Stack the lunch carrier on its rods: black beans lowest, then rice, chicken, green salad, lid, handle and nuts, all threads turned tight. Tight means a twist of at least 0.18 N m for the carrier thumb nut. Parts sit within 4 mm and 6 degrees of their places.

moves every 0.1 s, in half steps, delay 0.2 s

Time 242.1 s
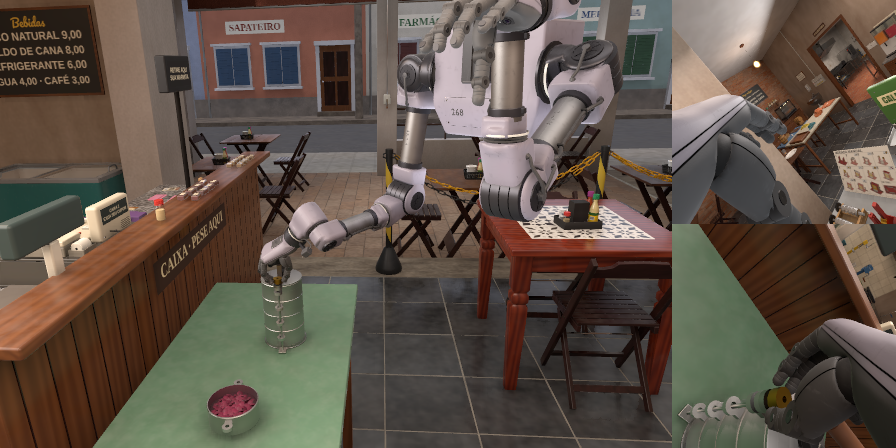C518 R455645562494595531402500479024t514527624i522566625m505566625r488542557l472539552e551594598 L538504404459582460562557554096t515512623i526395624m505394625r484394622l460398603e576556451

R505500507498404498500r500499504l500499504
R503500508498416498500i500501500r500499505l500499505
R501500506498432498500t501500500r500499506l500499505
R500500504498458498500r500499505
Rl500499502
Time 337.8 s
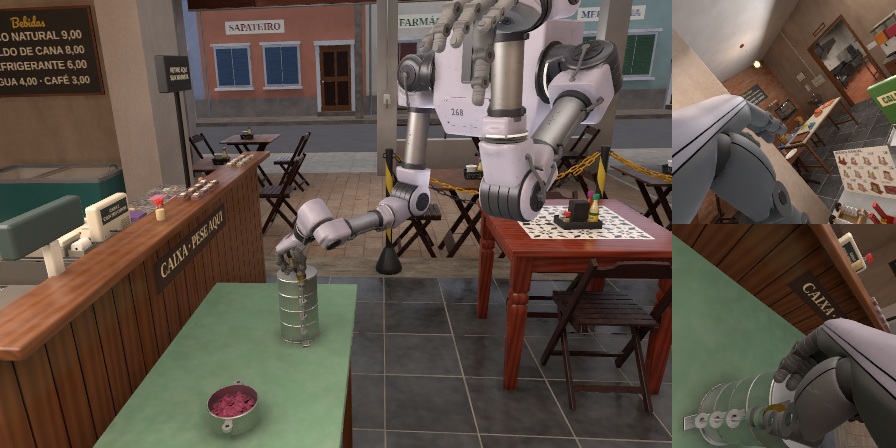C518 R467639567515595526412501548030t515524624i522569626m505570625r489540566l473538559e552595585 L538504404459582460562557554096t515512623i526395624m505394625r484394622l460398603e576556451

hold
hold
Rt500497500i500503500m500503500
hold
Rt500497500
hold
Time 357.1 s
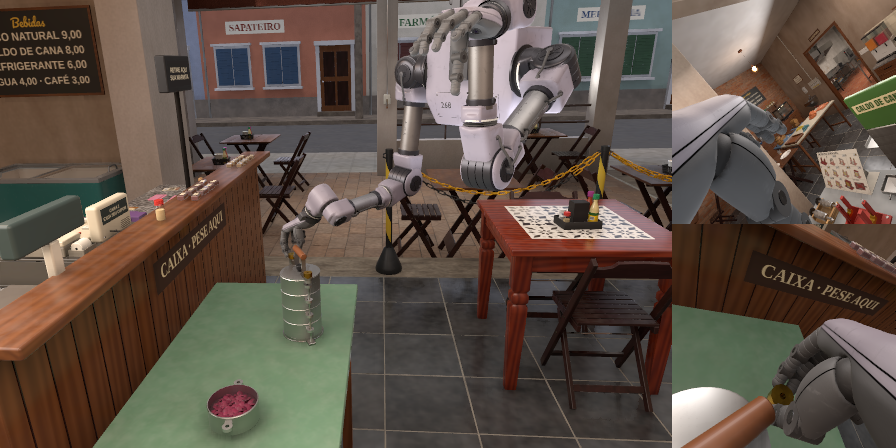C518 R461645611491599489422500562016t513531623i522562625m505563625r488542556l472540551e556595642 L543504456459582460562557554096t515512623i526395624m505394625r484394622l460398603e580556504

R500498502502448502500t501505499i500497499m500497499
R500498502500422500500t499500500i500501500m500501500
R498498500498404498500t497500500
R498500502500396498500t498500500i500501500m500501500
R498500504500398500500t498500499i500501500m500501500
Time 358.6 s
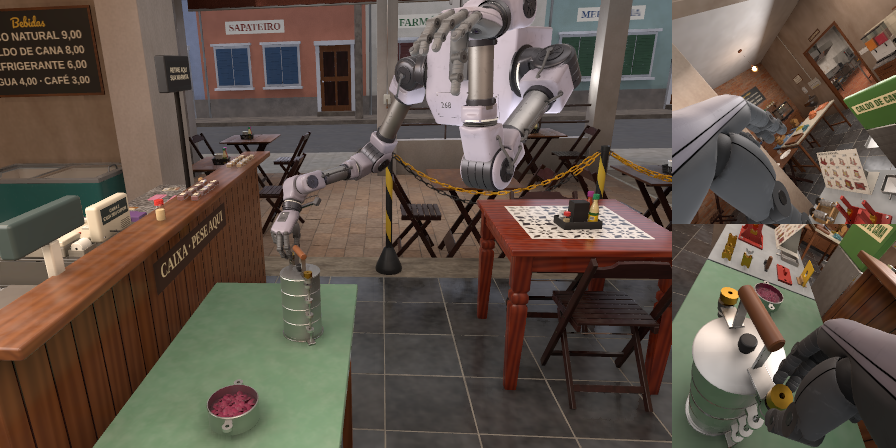C518 R461645611512599494452500412026t514526624i522567625m505567625r489541562l473539556e533581677 L543504456459582460562557554096t515512623i526395624m505394625r484394622l460398603e580556504

Rr500500501l500499501
Rt500503500i500496500m500497500r500500501l500500501
Rt500504500i500495500m500495500l500500501
Ri499495500m500495500
Rt500501500i500499500m500499500
R500500502t501512497i499493498m500494498r500500499l500500499
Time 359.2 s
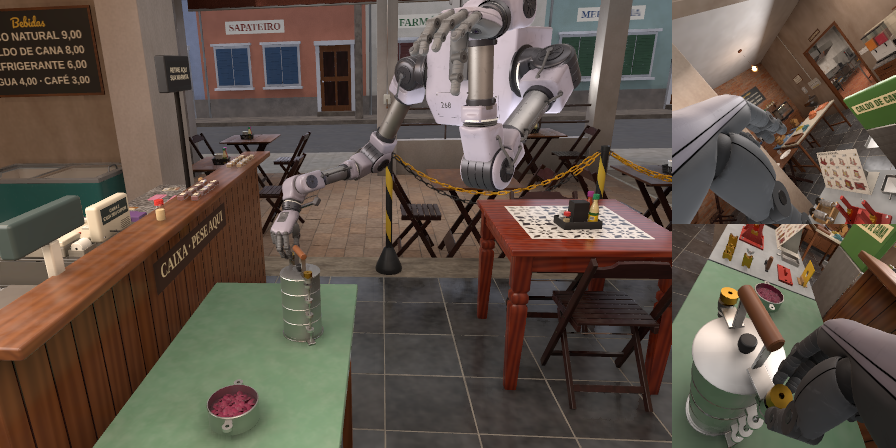C518 R461645611512599494452500412021t515529624i522564626m505564626r489540566l473538560e533581677 L543504456459582460562557554096t515512623i526395624m505394625r484394622l460398603e580556504

Rt503525490i499487495m500488494r500500497l500500497
Rt504534485i498481493m500483492
Rm500483492r500500497l500500497
Ri498481493m500483492r500500497l500500498
Rl500500498
Rt504532485r500500497l500500498
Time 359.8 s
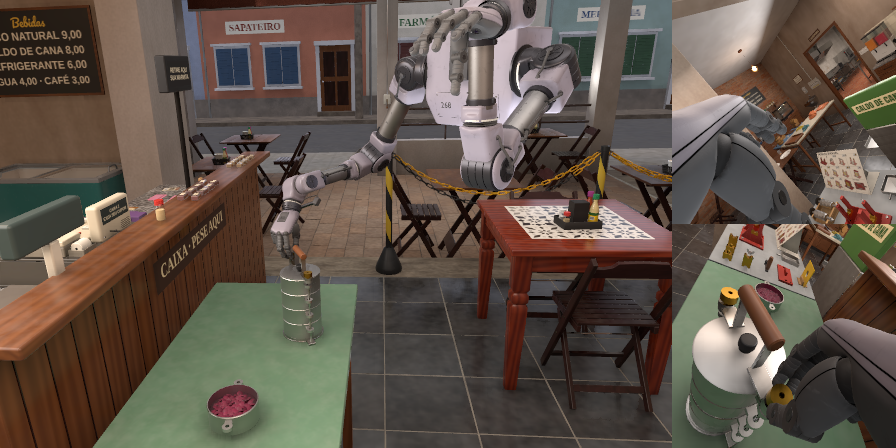C518 R461645611512599494452500412016t515532624i522563625m505563625r489540562l473538556e533581677 L543504456459582460562557554096t515512623i526395624m505394625r484394622l460398603e580556504

hold
Rr500501497l500501498
R500498500500506500500
R500498500500514500500
R500500500500526500500r500501498l500501498
R500500500500538500500
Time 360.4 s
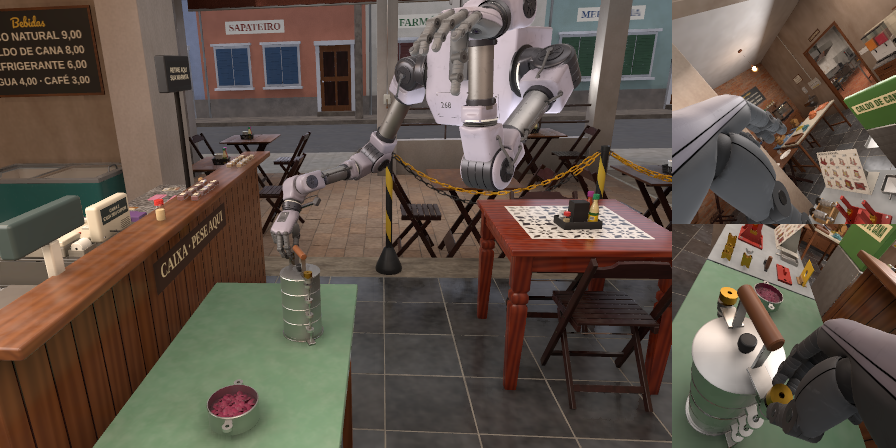C518 R461645611512599493449500414016t514532623i522563625m505563625r488541557l473539553e535581677 L543504456459582460562557554096t515512623i526395624m505394625r484394622l460398603e580556504

R500498500500544500500
R498500502500546500500
R498500502500538500500t509532486m500482492r500501500l500501500
R498498502500526502500
R498500502502518502500
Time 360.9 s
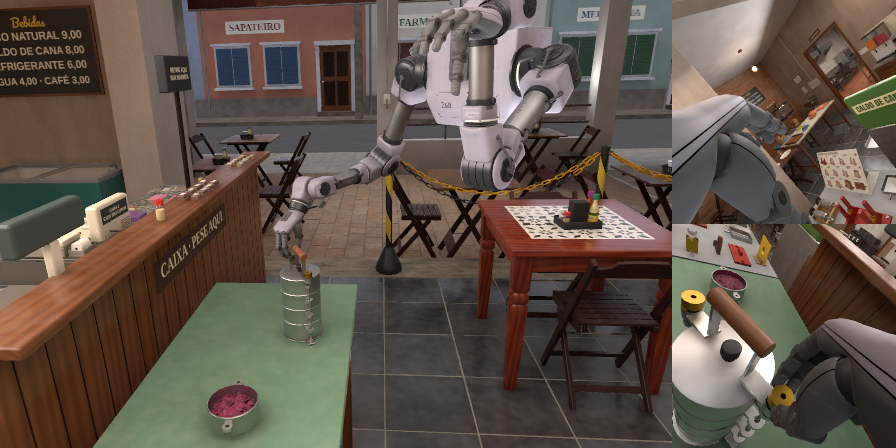C518 R461645611509599489424500435016t511532623i522562625m505564625r488542556l472539551e542584676 L543504456459582460562557554096t515512623i526395624m505394625r484394622l460398603e580556504

R498500502502516500500t510533485
R498500502500516500500
R498500502500516500500
R498498502500516500500
R498500502500516500500
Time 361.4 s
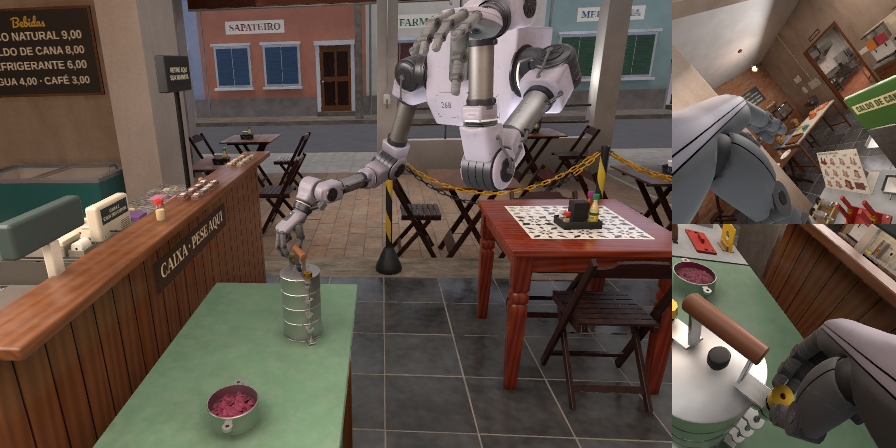C518 R461645611507599488412500452016t512532623i522562625m505563625r488543556l472540551e548587672 L543504456459582460562557554096t515512623i526395624m505394625r484394622l460398603e580556504

R498500502502516500500
R498498502502516500500t510533485
R500500502500516500500
R500500502500516500500
R500500502500522500500
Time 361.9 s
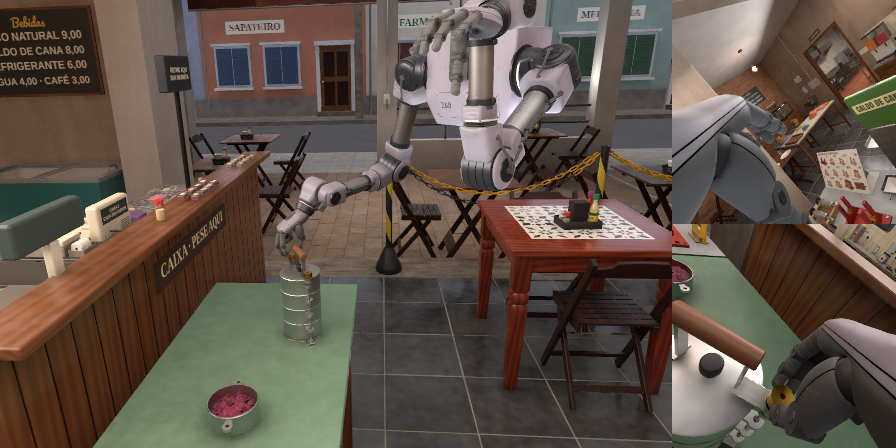C518 R461645611505599487406500465016t513532623i522562625m505563625r488543556l472540551e551589669 L543504456459582460562557554096t515512623i526395624m505394625r484394622l460398603e580556504

R500500502500536500500
R500500502502538500500
R500500502502526500500t510533485
R500500502500518500500
R500498502500516500500
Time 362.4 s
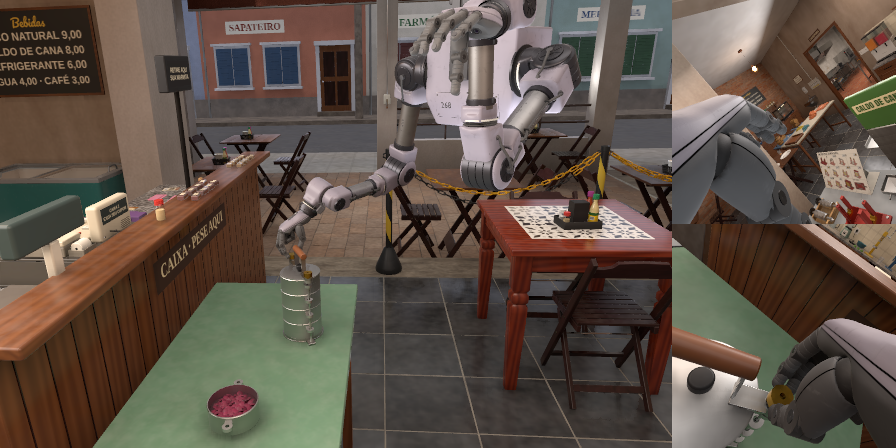C518 R461645611502599487400500490016t513532623i522562625m505563625r488543556l472540551e555591663 L543504456459582460562557554096t515512623i526395624m505394625r484394622l460398603e580556504

R500498502500516500500
R500500500500516500500
R500500500500516500500
R500498500500516500500
R500498500500516498500
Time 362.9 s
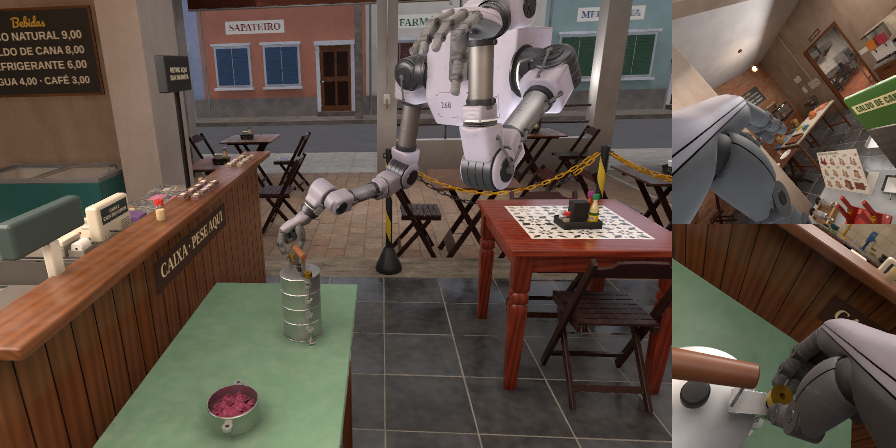C518 R461645611500599486400500503016t514531624i522562625m505563625r488543556l472540551e556592660 L543504456459582460562557554096t515512623i526395624m505394625r484394622l460398603e580556504

R500500500500516500500
R500500500500496502500t511533485
hold
hold
hold
